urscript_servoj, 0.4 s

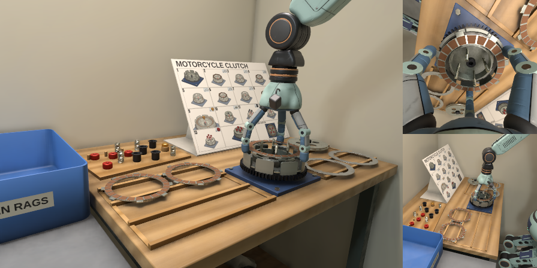R joints -18 6 117 -5 46 12, 367 119 75, 0 0 -100, 99 16 0, 129, tips 0 -74 147, 62 35 147, -63 35 147. Torso joints 166. Base. Camera -110 584 258, 85 -47 -24, -48 -88 4
servoj([-0.3108, 0.1126, 2.0400, -0.0815, 0.8043, 0.2024])
rq_move(24)
set_thumb([0.000, -0.074, 0.147])
set_index([0.062, 0.035, 0.147])
set_middle([-0.063, 0.035, 0.147])
set_torso([0.166])
set_base([0.000, 0.000, 0.0000])

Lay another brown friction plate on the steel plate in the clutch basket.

rq_move(4)
set_thumb([0.000, -0.078, 0.147])
set_index([0.067, 0.037, 0.147])
set_middle([-0.067, 0.038, 0.147])
